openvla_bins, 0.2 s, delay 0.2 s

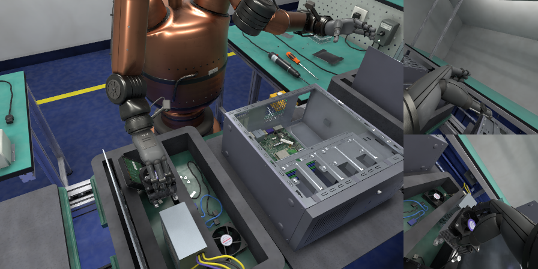R -98 97 675, 7 81 58, 45 50 -74, 64, tips 15 1 105, 17 78 105, 3 78 105, -11 78 102. L 446 -291 830, -5 71 -70, -95 18 25, 81, tips 13 10 103, 18 -89 104, 3 -89 105, -11 -90 102. Camera 734, 1 -71 -71

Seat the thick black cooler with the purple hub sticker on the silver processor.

128 128 128 128 128 128 158 128 128 128 128 128 128 128 128 128 128 128 128 128 128 128 128 128 128 255 128 128 128 128 128 128 128 128 128 128 128 128
